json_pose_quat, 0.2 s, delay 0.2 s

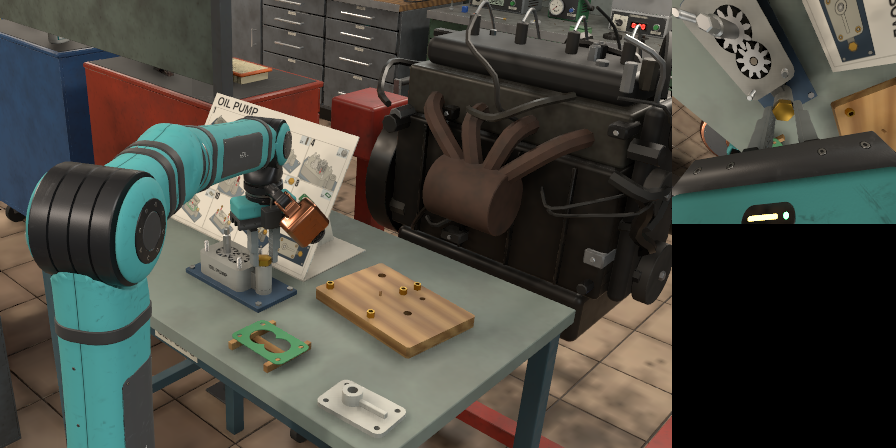R 546 305 923, 0 0 -100, 96 -29 0, 27. Camera -257 -671 1583, 64 64 -42, 71 -70 4
{"arm": {"position": [0.546, 0.305, 0.923], "rotation": [0.000, 0.802, 0.597, 0.001], "gripper": 0.027}}

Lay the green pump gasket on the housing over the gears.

{"arm": {"position": [0.545, 0.306, 0.926], "rotation": [0.000, 0.805, 0.594, 0.001], "gripper": 0.042}}
